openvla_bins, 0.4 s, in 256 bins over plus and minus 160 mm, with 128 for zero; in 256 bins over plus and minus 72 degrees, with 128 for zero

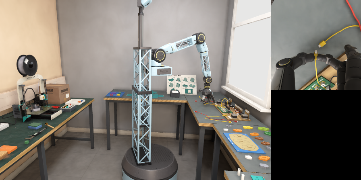R 815 152 2128, 5 97 25, 84 -18 52, 4, tips 0 -15 157, 30 100 174, 0 12 159, -30 107 170. Base. Camera 635, 0 -98 -21

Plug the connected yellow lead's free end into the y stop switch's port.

126 128 127 128 128 128 0 128 128 128 128 128 128 128 128 128 128 124 130 128 128 128
